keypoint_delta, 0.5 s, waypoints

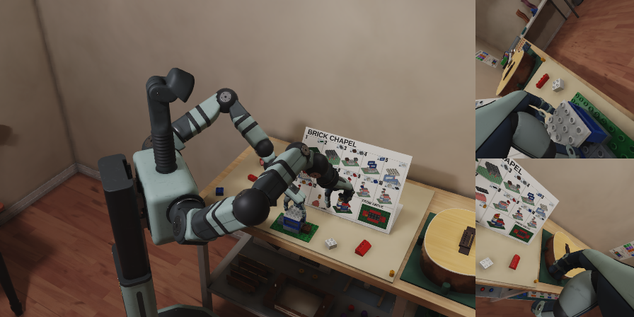R 281 1002 1173, 0 100 -1, 91 1 42, 45, tips 12 10 104, 19 68 105, 5 68 105, -8 34 55. L 185 1246 1402, 2 100 4, -86 0 52, 38, tips 12 -5 105, 12 -74 106, 5 -37 53, -8 -36 47. Base. Camera 1335, -1 58 81, 100 2 0

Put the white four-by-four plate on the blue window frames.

R500499500495501499503501503t500500500i500501500m500501500r500500499 L500504500513500492487500508t501482499i502519499m500500500r500500500 B500500500
